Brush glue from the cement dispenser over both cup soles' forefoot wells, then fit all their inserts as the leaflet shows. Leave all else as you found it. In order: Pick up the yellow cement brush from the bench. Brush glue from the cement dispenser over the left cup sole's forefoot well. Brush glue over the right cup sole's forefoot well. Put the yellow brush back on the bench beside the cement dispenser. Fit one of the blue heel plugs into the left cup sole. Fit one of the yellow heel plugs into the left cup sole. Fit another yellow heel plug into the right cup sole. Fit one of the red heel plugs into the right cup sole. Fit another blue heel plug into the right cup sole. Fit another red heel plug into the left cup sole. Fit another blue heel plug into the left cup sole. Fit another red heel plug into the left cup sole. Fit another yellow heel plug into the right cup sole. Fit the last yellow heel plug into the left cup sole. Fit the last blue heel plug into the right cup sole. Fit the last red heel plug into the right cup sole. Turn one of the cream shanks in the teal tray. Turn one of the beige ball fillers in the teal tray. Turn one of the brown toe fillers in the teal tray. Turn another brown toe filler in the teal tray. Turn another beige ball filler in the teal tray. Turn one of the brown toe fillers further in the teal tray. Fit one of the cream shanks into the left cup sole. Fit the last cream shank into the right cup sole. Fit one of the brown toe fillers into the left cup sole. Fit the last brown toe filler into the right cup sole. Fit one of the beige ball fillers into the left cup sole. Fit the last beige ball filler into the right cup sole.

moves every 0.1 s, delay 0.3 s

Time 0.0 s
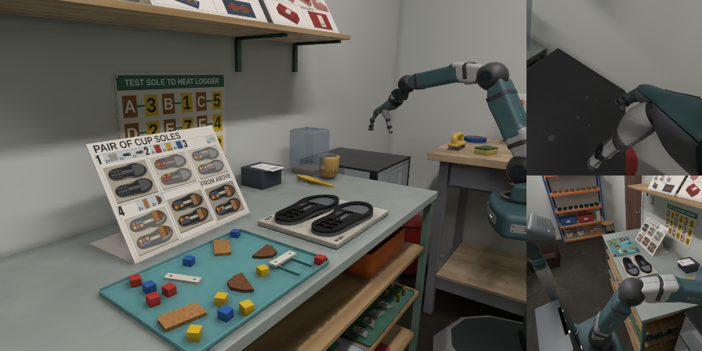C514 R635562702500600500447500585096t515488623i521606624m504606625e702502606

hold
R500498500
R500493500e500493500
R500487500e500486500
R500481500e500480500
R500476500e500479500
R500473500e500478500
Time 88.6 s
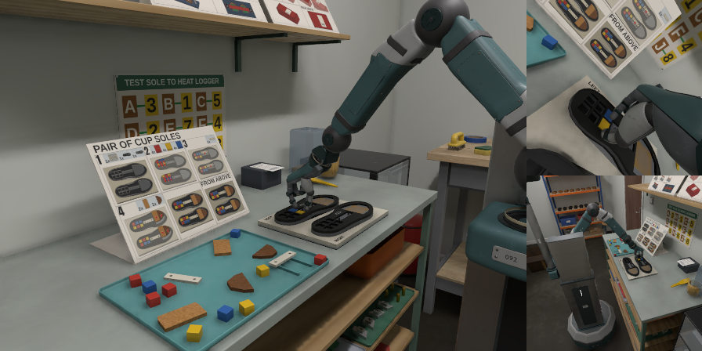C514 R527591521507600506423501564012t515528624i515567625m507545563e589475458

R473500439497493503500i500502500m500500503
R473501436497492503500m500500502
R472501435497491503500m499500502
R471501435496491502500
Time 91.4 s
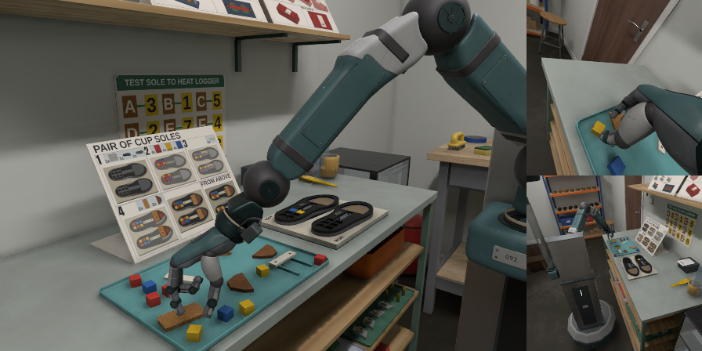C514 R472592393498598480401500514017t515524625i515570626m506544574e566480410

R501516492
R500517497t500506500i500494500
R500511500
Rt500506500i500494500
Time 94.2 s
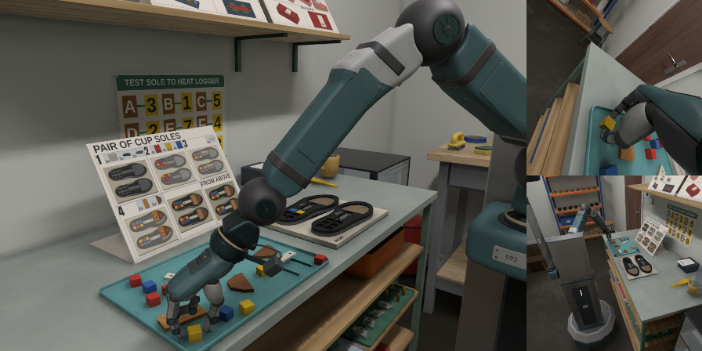C514 R473599389496599511405500468015t515526624i515568625m507544570e563485407

Rt500503500i500496500
Rt500501500
Rt500505499i501493498m500500499
Rt501510497i502490496m500500497
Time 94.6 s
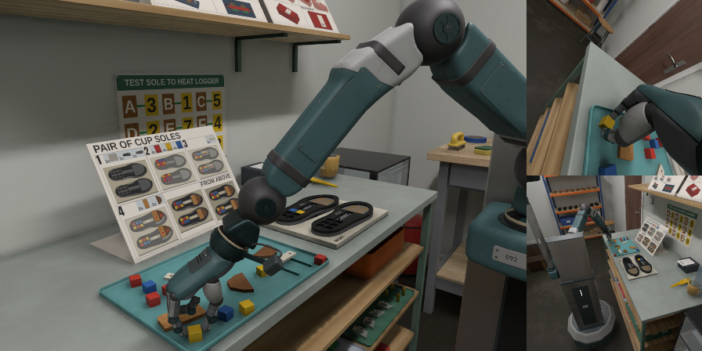C514 R473599390496599511405500468009t515529624i515565625m507544574e563484407

hold
Rt501512497i501491497m500500497
Rt501511497m500500497
R500498500i501490498m500500497
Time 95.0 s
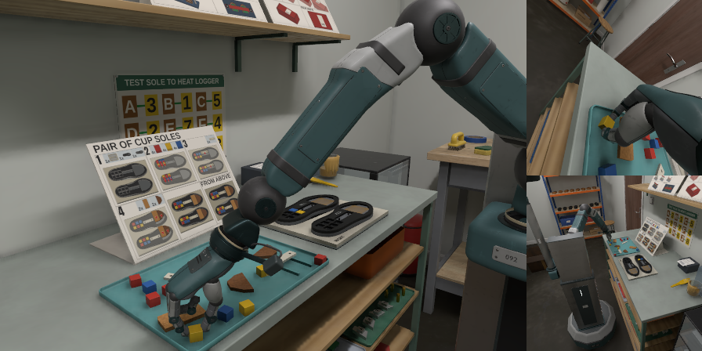C514 R473599390496599511405500468007t516530624i516562625m507544572e563484407

R500489500m500500497
R501479502
R507471512500502500500m500500497
R516471525500504500500
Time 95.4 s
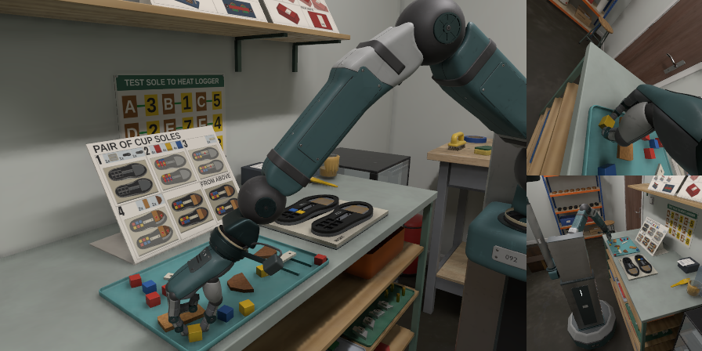C514 R473598390496599511405500468007t516531624i516562625m507544568e563484407

R525480541500507500500m500500497
R533492553500510499500
R536499559500511499500
R537501561500512500500m500501499
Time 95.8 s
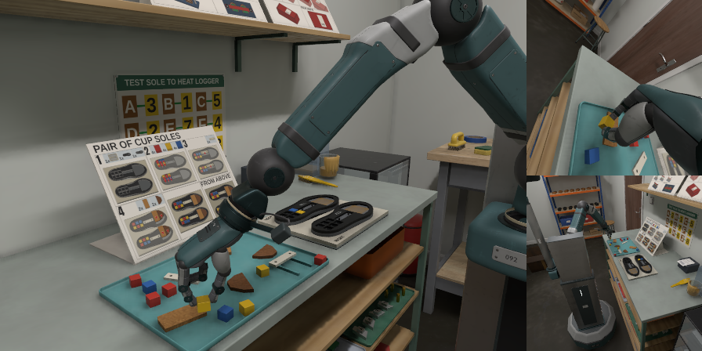C514 R477587397496599512404500472007t516531624i516562625m507544565e569477410

R537501561500513500500
R537501562500513499500
R537500562501514499500
R538501563500515499500
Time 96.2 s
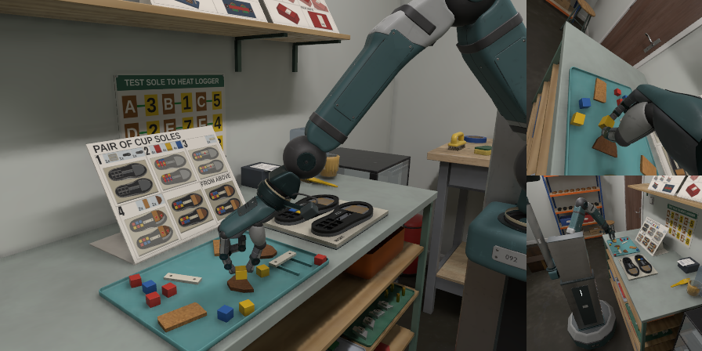C514 R492587420498599512401499488007t516531624i516562625m507545563e579469418

R538501563500516500500
R538501563501516500500
R537500564501516499500
R538500564501517499500
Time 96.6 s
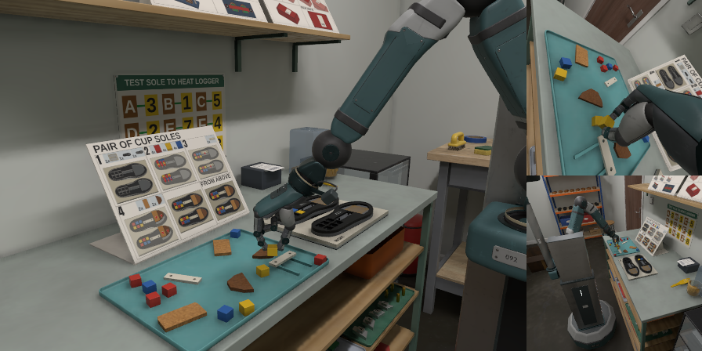C514 R508587445501599511400500509007t516531624i516562625m507545563e587465426

R539500564501517499500
R540501564501517499500
R540501564501517499500
R539501564501517500500
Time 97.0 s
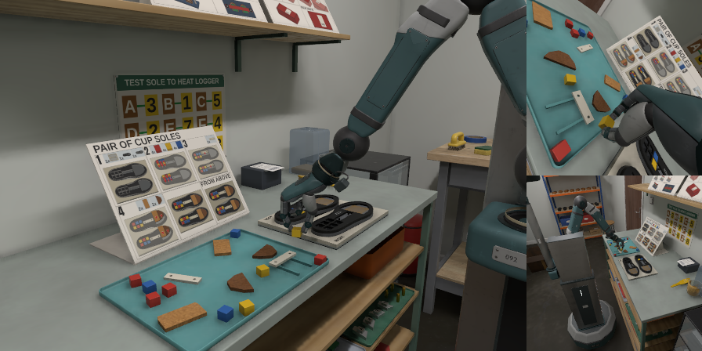C514 R522587469503599511405500532007t516531624i516562625m507545563e594463433

R537501559501516500500
R533502552500514500500
R523506536500509500500
R513510520501505499500
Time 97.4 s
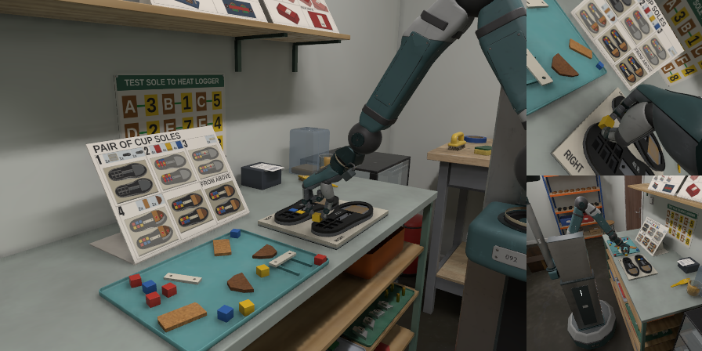C514 R538587494506599510416500554007t516531624i516562625m507545563e599463441

R506508509
hold
hold
hold
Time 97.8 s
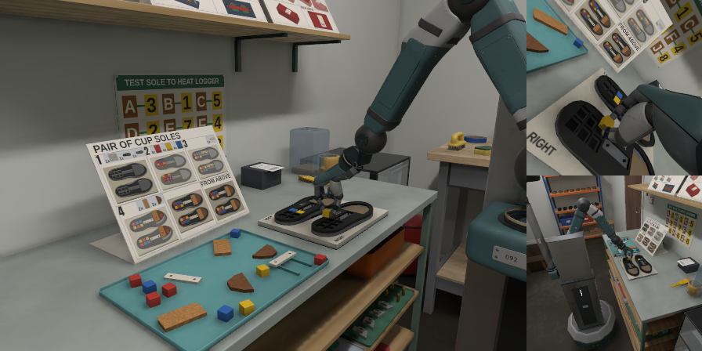C514 R545590505508599509423500563007t516531624i516562625m507545563e600464448

hold
hold
R500500500500500500500
hold
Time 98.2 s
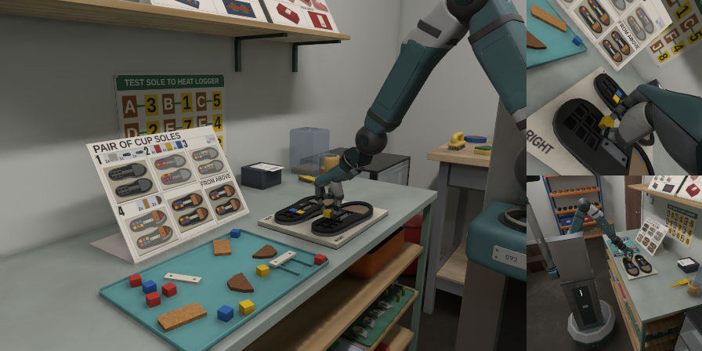C514 R546590506508599509423500563007t516531624i516562625m507545563e600465448

R500500500
hold
R501500500
R503501499501500500500
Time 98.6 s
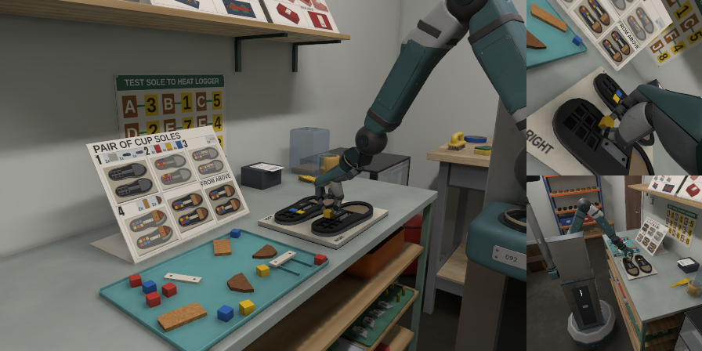C514 R546590506508599509423500563007t516531624i516562625m507545563e600465448

R504503499502500501500
R503504499
R502505500
R501506500
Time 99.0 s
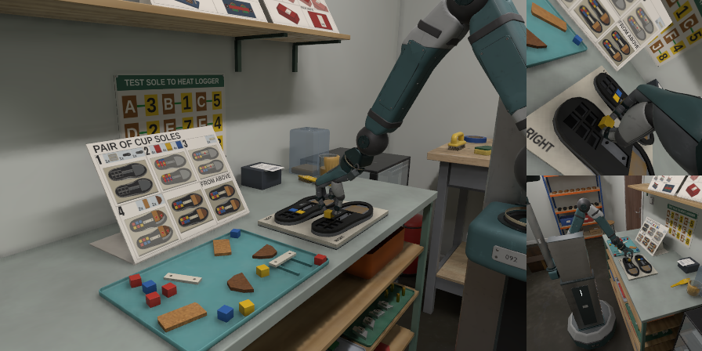C514 R546590506507599510423499563007t516531624i516562625m507545563e600465448

R500507500
hold
hold
hold
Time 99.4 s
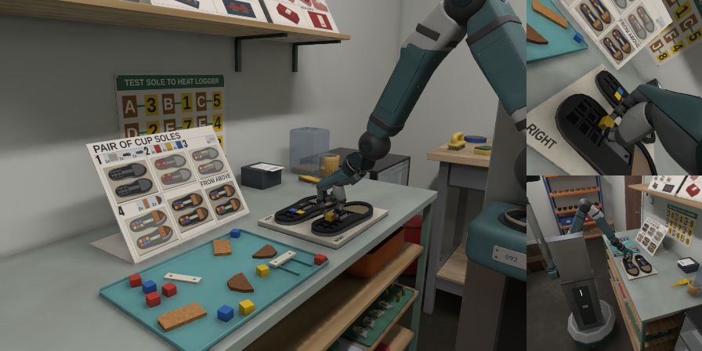C514 R547593506507599511423498563007t516531624i516562625m507545563e599466450

hold
hold
Rt500505499i500494498
Rt500499500i500499500
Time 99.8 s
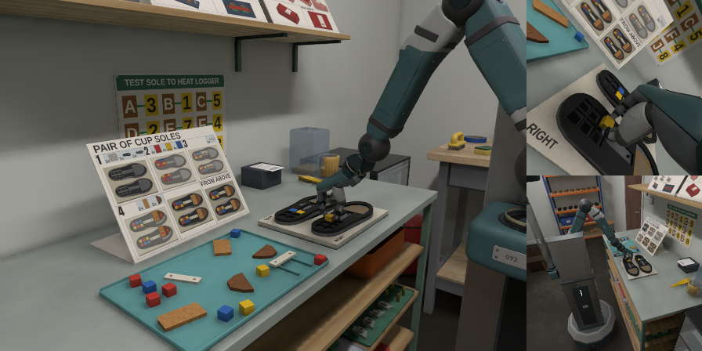C514 R547593506507599511423498563007t516531624i516562625m507545563e598466450

R500501500t500498500i500502500
R500499500t500496500i500504500
R500490500i500504500
R497482497500499500500i500504500m500500501
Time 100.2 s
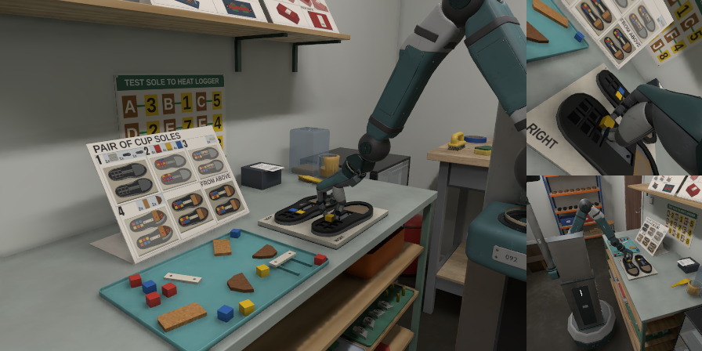C514 R547593506507599511423498563009t516530624i515563626m507545563e598466450

R481484487501493499500t500498500m500499505
R463491475502486498500m499500506
R450497467503482498500m499500506
R445499462503481499500m500499506
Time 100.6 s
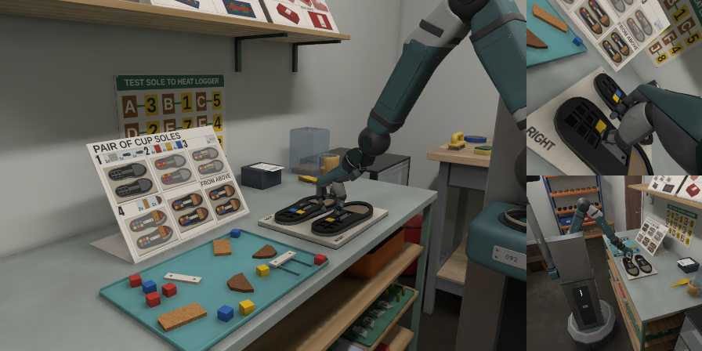C514 R546589505507599511422498562014t515527624i515568625m507545564e600464448

R444501460503481499500
R443502459504481499500t500499501m500499503
R442501459504481499500m500500502
R443501459504482500500t500499500
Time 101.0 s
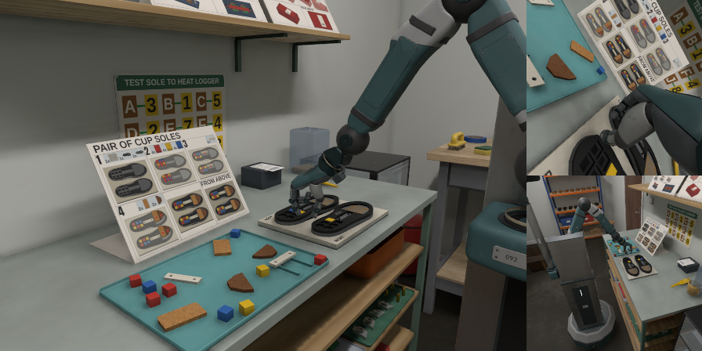C514 R526587492506598517408498540015t515526624i515569626m506544572e594465443

R443502459504483500500
R443502458504483500500
R443501458504484500500
R444501459504485501500i500501500
